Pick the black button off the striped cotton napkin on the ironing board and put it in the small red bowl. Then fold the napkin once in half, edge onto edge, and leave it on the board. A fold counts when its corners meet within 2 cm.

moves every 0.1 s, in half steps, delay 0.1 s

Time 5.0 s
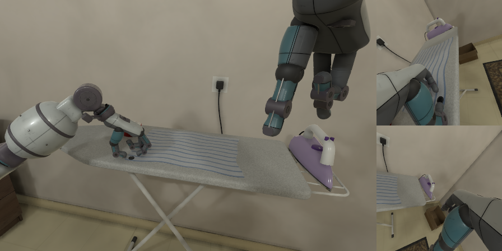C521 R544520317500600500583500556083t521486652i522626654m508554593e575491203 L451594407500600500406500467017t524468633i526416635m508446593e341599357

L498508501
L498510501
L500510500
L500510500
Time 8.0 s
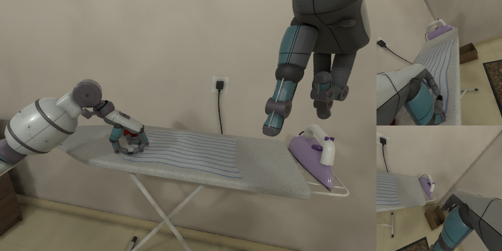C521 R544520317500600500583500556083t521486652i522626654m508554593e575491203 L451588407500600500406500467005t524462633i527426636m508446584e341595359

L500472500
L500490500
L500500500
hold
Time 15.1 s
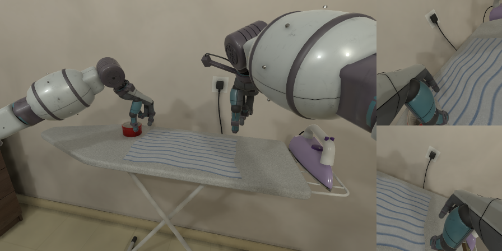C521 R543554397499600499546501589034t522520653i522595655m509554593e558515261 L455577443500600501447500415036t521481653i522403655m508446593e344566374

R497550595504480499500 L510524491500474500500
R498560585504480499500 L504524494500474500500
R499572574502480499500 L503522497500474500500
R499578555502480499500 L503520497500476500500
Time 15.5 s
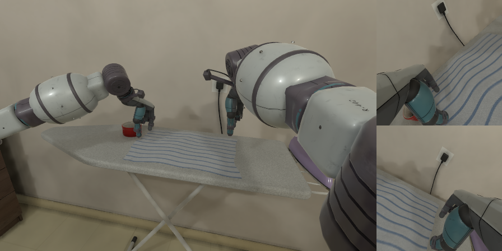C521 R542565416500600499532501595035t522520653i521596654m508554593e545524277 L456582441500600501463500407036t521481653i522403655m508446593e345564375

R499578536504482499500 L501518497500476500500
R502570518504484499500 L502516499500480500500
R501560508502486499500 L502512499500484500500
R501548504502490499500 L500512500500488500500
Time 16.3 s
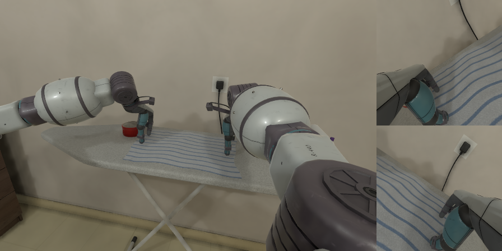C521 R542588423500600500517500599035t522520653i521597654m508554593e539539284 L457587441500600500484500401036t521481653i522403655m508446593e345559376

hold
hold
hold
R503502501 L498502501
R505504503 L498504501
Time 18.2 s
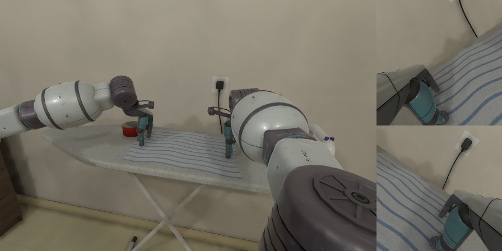C521 R544591424500600500516500599035t522520653i522597654m508554593e537542285 L456591441500600501483501401036t521481653i522403655m508446593e345561375

R501508496t501516498i502485498m500500496 L499508496t501481497i502519497m500501496
R500508494t502524496i503477496 L500508494t502475495i503524495
R501506496t502524495i503479496m500500496 L501506496t502478495i503520496m500500496
R499506496t501517496i502486497m500500496 L501504496t501486497m500500496
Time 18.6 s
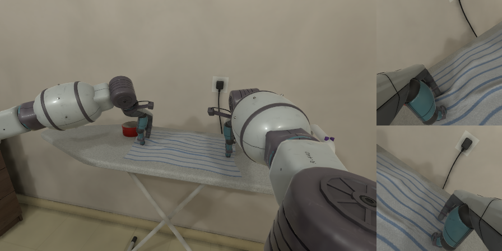C521 R544591423500600500516500599015t522533652i523582652m509554590e539542283 L456591440500600500483501401010t522464651i524421652m508447590e345563375

R498502494t500507499i501495500m500500496 L498504494t500492499i501507499m500500496
R499500492t499503500i500497500m500500496 L498504492t500494500i501505500m500500496
R500502494t500507499i501493499m500500496 L498506494t499498500i500503500m500500496
R501506496m500500496 L498506494t499498500i500503500m500500496
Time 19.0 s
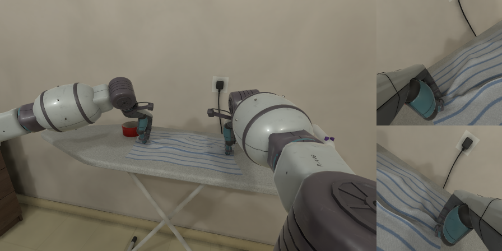C521 R543592421500600500516500599000t523548649i525569651m509554584e541542282 L456592439500600501483501401000t523451649i525431651m509446584e344564374

R499508496t500508498i501492498m500500496 L498508494t500494499i501507498m500500497
R500510494m500501497 L500508494t500495499i501507499m500499497
R500508494t501511497i502488496 L500508494t501489497i502512496
R500508494t501512497i502487496m500501499 L500508494t500488496i502514495m500498498
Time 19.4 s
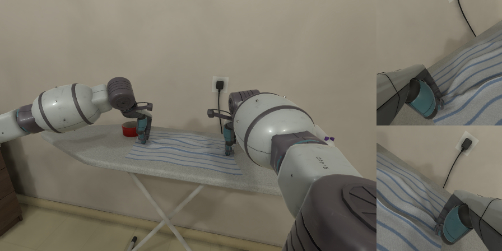C521 R543592421500600500516499599000t523550650i525569652m509555580e542542281 L456591438501600501483501401000t523451650i525431652m509446580e344565374

R500508494t501512496 L500508494t501487496
R500508494t501513496i503485495 L500508494i503515495
R500508494t501514495 L500508494t501486495
R500508494i503484494 L498508494i503516494
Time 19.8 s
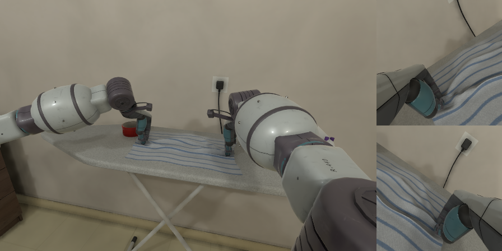C521 R543592419500600501516499599000t523550651i525569653m509556579e544542279 L456591436501600501483501401000t523451651i525431653m509444578e344566374

Rt501515495 L499508496t500485495i502516494
hold
Ri502483494
R500508500 Lt501484494i503517493
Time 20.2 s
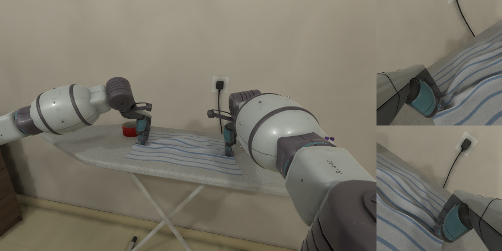C521 R543591419500600501516499599000t523550651i525569653m509556579e545542279 L456591435501600501483501401000t523451651i525431653m509444578e344567374

Rt501516494
Ri503482493 L500508500
hold
R500508500i502482493 Li503518493
Rt500517493
hold
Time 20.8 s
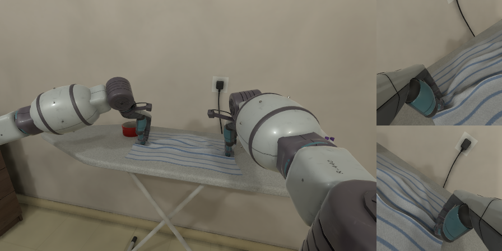C521 R543591418500600501516499599000t523550652i525568653m509556579e545542279 L456591435501600501483501401000t523451651i525431653m509444578e344567374

R502500499t501518493 L500500500
R503488501 L500488500
R502470506 L500468506t501483494
R499452511i503482493 L502450512
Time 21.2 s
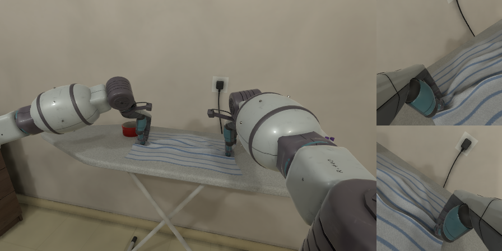C521 R543591418500600500516500599000t523550652i525568653m509556579e545541279 L456591435500600500483501401000t523451651i525431653m509444578e344566374

R501448515 L503448516
R502456518e473460519 L502454518
R502472514e481466513 L502472514i503519493
Ri503482492 L500488506
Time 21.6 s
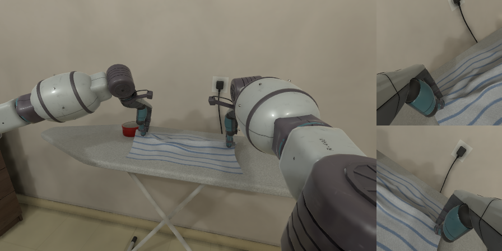C521 R543581421500600500516500599000t523549652i525568654m509556579e540535282 L456580438500600501483501401000t523451652i525431653m509444578e345558376

Lt501482493
L502500499i503519492
R501500502 Lt501481493
hold
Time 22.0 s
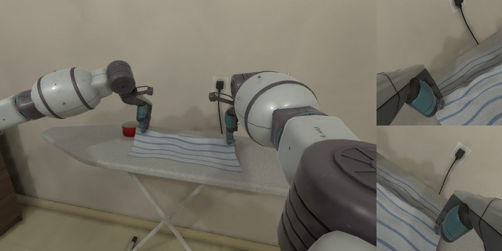C521 R544579422500600500516500599000t523549652i525568653m509556579e540533283 L456579439500600500483500401000t523451652i525432654m509444578e346556377

hold
hold
R502482506508500499500 L500480506
R504460513518500498500 L500458513
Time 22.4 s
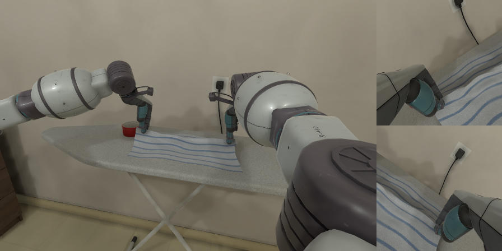C521 R544579422500600500516500599000t523549652i525568653m509556579e539533283 L456579439500600500483500401000t523451652i525432654m509444578e346556377

R506436517526502496500 L502436520
R507426521532502496500 L503426522
R506422523536500495500 L504420524
R508428525536500495500 L502422525
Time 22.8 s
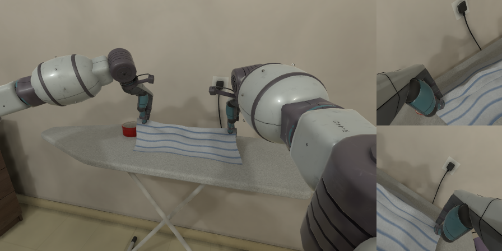C521 R544568427503599517516483597000t523549652i525568653m509556579e544530279 L456568443500600500483500401000t523451652i525432654m509444578e347544378

R505436522534500495500 L503430522
R506446519532500496500 L502442518
R505456515524500496500 L502456514
R504470511 L501468510
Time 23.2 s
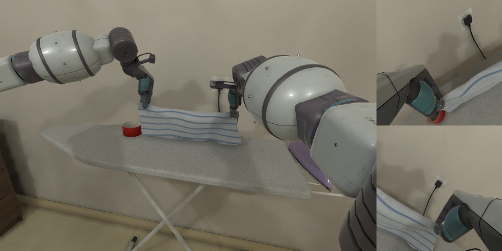C521 R546553432507592540515460590000t523549652i525568653m509556579e549527274 L457553447500600500484500401000t523451652i525432654m509444578e348527379

R497500497 L498498494
R496528480498500501500 L493528479
R497550465492500502500 L493552466
R496556461486500502500 L493560460
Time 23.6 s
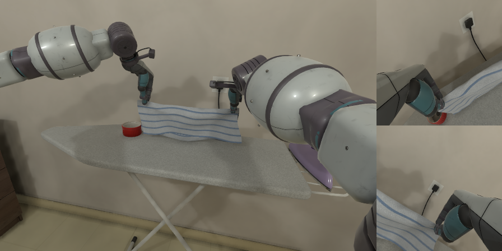C521 R546552432507590544515456588000t523549652i525568653m509556579e551528272 L456552447500600500484500401000t523451652i525432654m509444578e348528378

R493562460484500503500 L492564456
R491560459482500504500 L492564456498498501500
R493560458482498504500 L492564456e497584490
R495558458482498504500 L491562454
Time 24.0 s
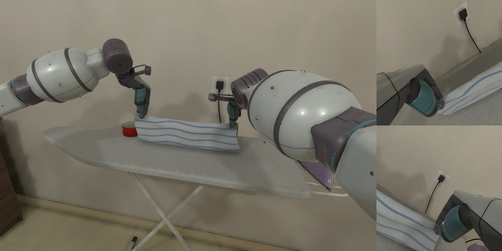C521 R544566422505594533516467593000t523549652i525568653m509556579e557531266 L455566437501600500484501401000t523451652i525432654m509444578e346555377

R496560457480500504500 L491562453
R492558456480500502500 L493560452
R491552453480500502500 L491556448
R491546446482500502500 L490548444
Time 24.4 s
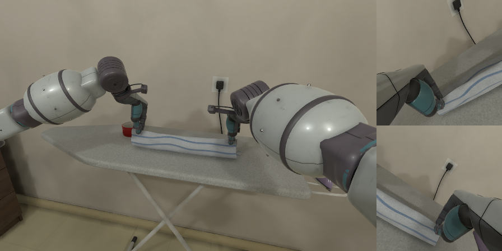C521 R543578413503597522516478596000t523549652i525568653m509556579e559533264 L453577428501600501484501401000t523451652i525432654m509444578e346568374

R491538440482500504500 L490538438
R490530436482500504500 L489532434
R492522442482500504500 L490526438
R492518450482500504500 L491520446
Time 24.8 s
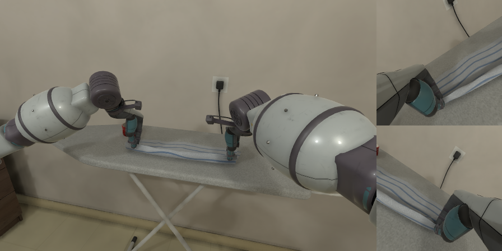C521 R541587399501600508517491598000t523549652i525568653m509556579e565533257 L451586414501600501484501401000t523451652i525432654m509444578e343583367

R494516462486500502500 L493516458e484496490
R494512470i503482493 L496512470e480474496
R498506482496500501500t501509496i502491496m500500502 L499506484t500490496i502510496m500500502e487476500
Rt499492500i499507500m500499506 Lt499508500i499493500m500502508
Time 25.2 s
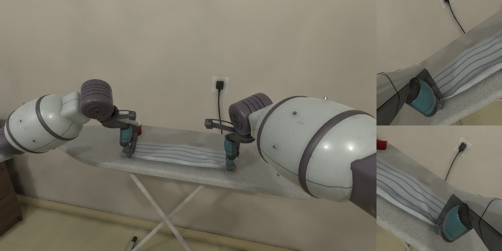C521 R539590392500600501517499599000t523549652i525568654m509556579e566533254 L450589406501600500484501401000t523451652i525432654m509444578e340582366

Rt499480501i498519501m500497510 Lt499520501i498481501m500501509
Rt499477502i497521502m500499510 Lt498522502i497479502
Rt499485501i498514501m500500507 Lt499514501i498487501m500500503
Rt500495501i499504500m500500503 Lm500500503
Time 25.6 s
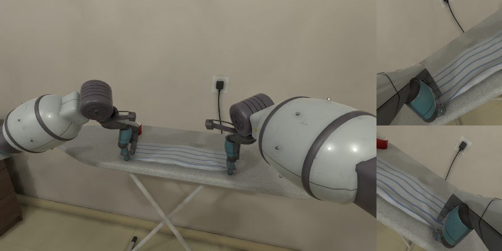C521 R539590391499600500517500599020t522530653i523587655m509554590e567533254 L450590405500600500484500401020t521470653i522413655m509445587e340581366

Rm500501502
Lm500500503
Lm500500503
hold
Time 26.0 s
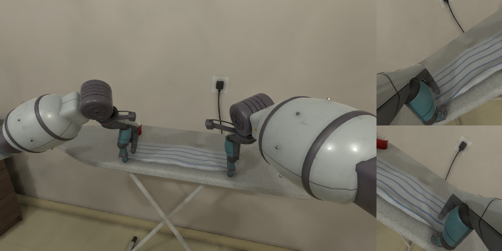C521 R539590391499600500517500599024t521528654i522589655m509554592e567533254 L450590405500600500484500401024t521473653i522412655m509446591e340581366

hold
R500482500t500497500i500503500 L499480498t500503500i499497500m500500501
R501464502t500493500i499506500 L498458501t500507500i499493500
R504440505t500490500i499509500 L494434506t500509500i499491500
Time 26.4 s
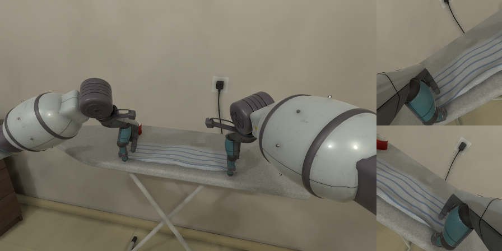C521 R539588391499600500517500599026t521526654i522590655m509555593e567532254 L450587405500600500484500401026t521474653i522410655m509446593e340581366

R509430510 L482424516
R530436528 L464434537e499486504
R549456547 L445454556e482494489
R557470559 L434472568e479506482
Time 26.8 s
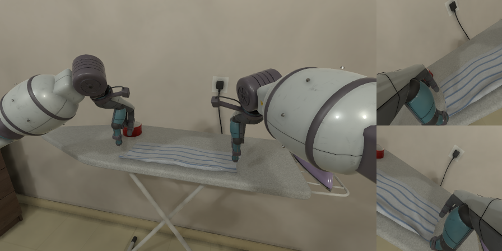C521 R544575394499600500517500599038t521518654i521598655m509555593e564527256 L444573410500600500484500401037t521482653i521402655m509446593e341576369

R557478559 L434476568e486516483
R553484552 L440478560e494518487
R547486546 L448480553501500502500
R540488539501500497500 L455484544
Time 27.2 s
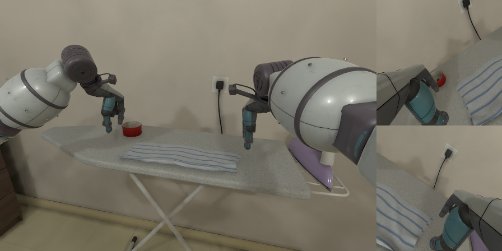C521 R555570406499600500517500599039t521518654i521598655m509555593e557527266 L431568424500600499484500401038t521482653i521402655m509446593e338578366

R534490533 L462488538
R525494524 L469490529
R516496516 L480492521
R509498508 L489494512
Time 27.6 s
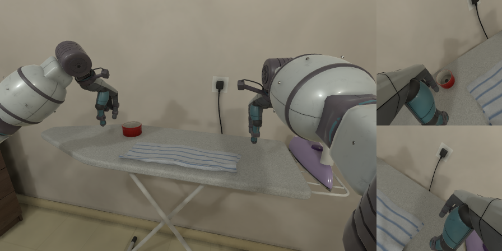C521 R562568413499600500517500599039t521518654i521598655m509555593e548527274 L423565432500600499484499401038t521482653i521402655m509446593e338580365

hold
hold
R500500500
hold
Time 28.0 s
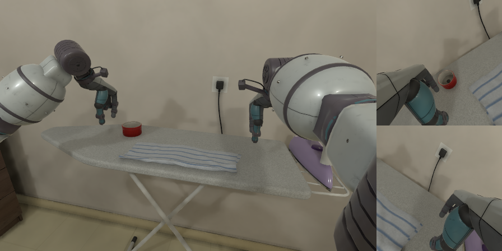C521 R562568413500600500517500599039t521518654i521598655m509555593e548527275 L423565432500600500484500401038t521482653i521402655m509446593e337580365

hold
hold
hold
hold
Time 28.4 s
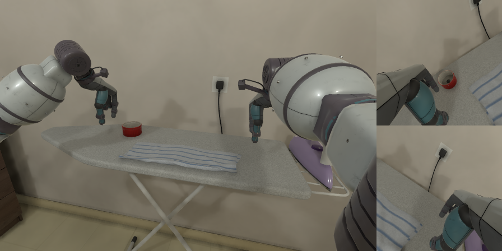C521 R562568413500600500517500599039t521518654i521598655m509555593e548527275 L423565432500600500484500401038t521482653i521402655m509446593e337580365

hold
hold
hold
hold
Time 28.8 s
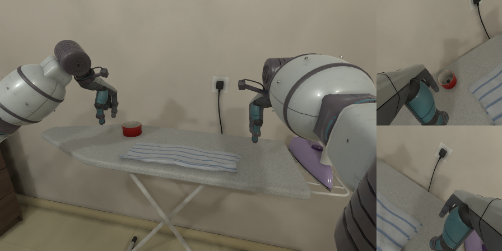C521 R562568413500600500517500599039t521518654i521598655m509555593e548527275 L423565432500600500484500401038t521482653i521402655m509446593e337580365

done
